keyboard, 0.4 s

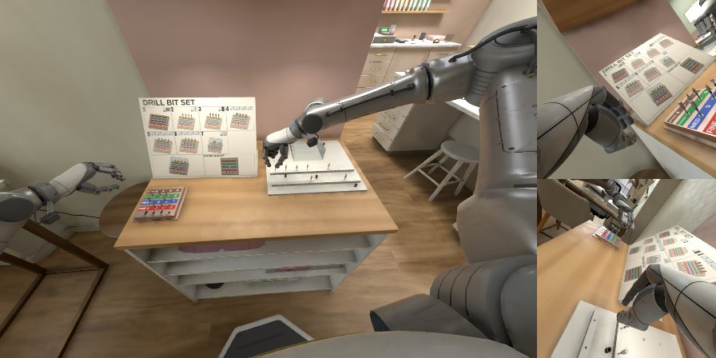R 18 430 503, -7 100 1, -99 -7 15, 4, tips 16 36 135, 17 65 136, 7 47 80, -11 43 71. L -518 441 423, 21 82 53, -30 57 -76, 15, tips 16 -35 134, 24 -66 136, 6 -66 135, -11 -67 131. Base. Head -14 45. Camera 518, 0 71 70, 100 0 0

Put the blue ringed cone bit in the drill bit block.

R> d87 w29 q8 x1 L> x1
